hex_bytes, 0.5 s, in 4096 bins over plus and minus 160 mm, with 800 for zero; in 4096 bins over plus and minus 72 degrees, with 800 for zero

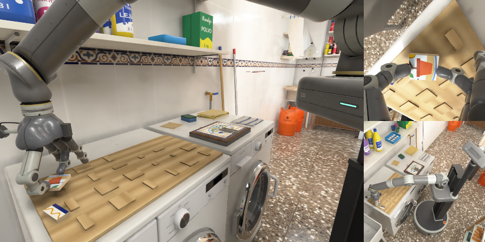R -336 272 422, 0 100 1, -5 -1 100, 46, tips 0 -37 160, 30 102 173, 0 32 160, -30 108 170. Base. Camera 324, 0 27 96, 100 1 0

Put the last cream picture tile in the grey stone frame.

76787279D8007FF855CB98008008008007E88058008008008007B0830800800800
